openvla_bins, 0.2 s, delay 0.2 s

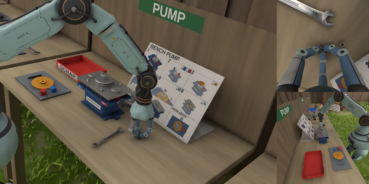R 3 167 1255, -11 87 48, 72 -26 64, 9, tips 0 -12 147, 12 6 148, -11 6 146. Base. Camera 758, 12 -87 -48

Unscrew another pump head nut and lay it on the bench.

128 128 128 128 128 128 12 128 124 129 131 131 129 125 130 129 128 128 128
